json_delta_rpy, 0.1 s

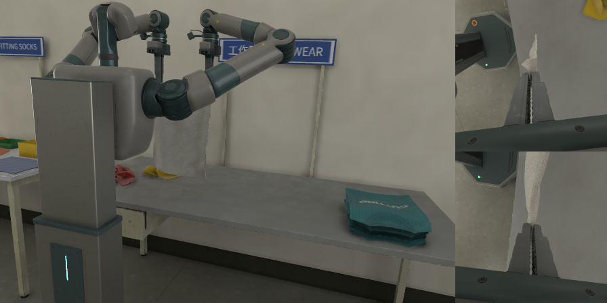R 407 -236 1362, 0 0 -100, 100 0 0, 4. L 408 0 1362, 0 0 -100, 100 -1 0, 4. Base. Camera -874 -691 1375, 94 26 -22, 28 -96 5

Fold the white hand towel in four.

{"right": {"position": {"x": -3.1, "y": -0.2, "z": -1.6}, "rotation": {"roll": 0.0, "pitch": 0.5, "yaw": -0.2}, "grip": 0.02}, "left": {"position": {"x": -3.1, "y": 0.3, "z": -1.9}, "rotation": {"roll": 0.0, "pitch": 0.5, "yaw": 0.2}, "grip": 0.02}}
